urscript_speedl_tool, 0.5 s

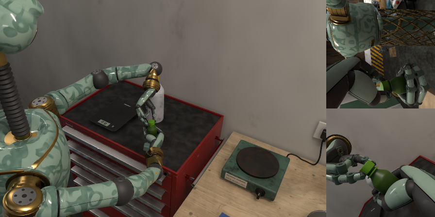R -53 696 851, -64 -11 76, 76 0 64, 0, tips 11 35 101, 19 41 103, 3 41 103. L -35 646 826, 40 73 -55, 80 2 60, 9, tips 12 -25 104, 13 -54 105, 5 -37 52. Camera 867, 1 58 81, 100 -2 0

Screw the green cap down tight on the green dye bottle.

speedl(in_tool([0.000, 0.000, 0.000, 0.00, 0.00, 0.00]), a=5) # right
rq_move(122) # right
set_thumb([0.003, -0.064, 0.007]) # right
set_index([0.001, 0.052, 0.006]) # right
set_middle([0.000, 0.044, 0.005]) # right
speedl(in_tool([0.000, 0.000, 0.000, 0.00, 0.00, 0.00]), a=5) # left
rq_move(255) # left
set_thumb([0.001, 0.016, 0.006]) # left
set_index([-0.003, -0.017, 0.006]) # left
set_middle([0.000, 0.000, 0.002]) # left
